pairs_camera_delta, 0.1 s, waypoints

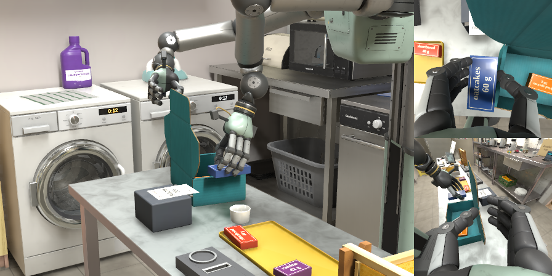R -127 -130 1782, 9 52 -85, -99 -3 -13, 16, tips 0 -17 145, 23 16 146, 0 16 146, -23 16 146. L 44 74 1567, -36 93 -6, -41 -10 91, 49, tips 0 33 145, 23 -28 146, 0 -33 147, -23 -32 146. Base. Camera 584, -1 -97 -25

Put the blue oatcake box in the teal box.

R: position x=+0 y=+1 z=+1 rotation rx=-0.3 ry=+0.5 rz=+0.3 grip=+1 thumb thumb_x=+0 thumb_y=+0 thumb_z=+0 index index_x=+0 index_y=+0 index_z=+0 middle middle_x=+0 middle_y=+0 middle_z=+0 ring ring_x=+0 ring_y=+0 ring_z=+0 | L: position x=-18 y=-16 z=+47 rotation rx=+0.2 ry=+2.7 rz=+0.6 grip=-14 thumb thumb_x=+0 thumb_y=-8 thumb_z=-2 index index_x=+0 index_y=+1 index_z=+0 middle middle_x=+0 middle_y=+8 middle_z=-1 ring ring_x=+0 ring_y=+3 ring_z=-1 | base forward=+0 left=+0 turn_left=+0.0
